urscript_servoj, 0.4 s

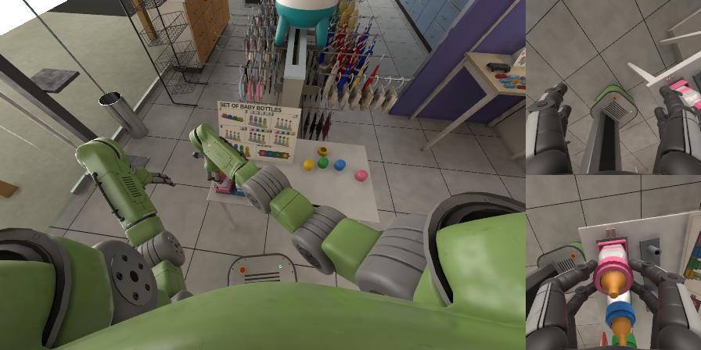R joints -39 35 36 16 147 105 -156, 525 162 134, 0 0 -100, 95 -32 0, 42, tips 19 -29 146, 18 29 146, -18 30 146, -18 -31 146. L joints 31 -25 79 59 118 150 -141, 410 397 216, 0 0 -100, 67 -75 0, 126, tips 18 74 147, 18 -74 147, -18 -74 147, -18 74 147. Torso joints 752. Base. Camera 99 -3 842, 50 -4 -87, -8 -100 0
servoj([-0.6792, 0.6084, 0.6244, 0.2871, 2.5622, 1.8340, -2.7170]) # right
rq_move(170) # right
set_thumb([0.019, -0.029, 0.146]) # right
set_index([0.018, 0.029, 0.146]) # right
set_middle([-0.018, 0.030, 0.146]) # right
set_ring([-0.018, -0.031, 0.146]) # right
servoj([0.5429, -0.4287, 1.3860, 1.0306, 2.0623, 2.6197, -2.4651]) # left
rq_move(0) # left
set_thumb([0.018, 0.074, 0.147]) # left
set_index([0.018, -0.074, 0.147]) # left
set_middle([-0.018, -0.074, 0.147]) # left
set_ring([-0.018, 0.074, 0.147]) # left
set_torso([0.752])
set_base([0.000, 0.000, 0.0000])

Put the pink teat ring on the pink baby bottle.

servoj([-0.6800, 0.6043, 0.5703, 0.3669, 2.5453, 1.8648, -2.2153]) # right
rq_move(200) # right
set_thumb([0.018, -0.022, 0.144]) # right
set_index([0.019, 0.018, 0.143]) # right
set_middle([-0.017, 0.018, 0.143]) # right
set_ring([-0.017, -0.019, 0.143]) # right
servoj([0.5428, -0.4270, 1.3861, 1.0286, 2.0618, 2.6202, -2.4655]) # left
set_base([0.000, 0.000, 0.0003])
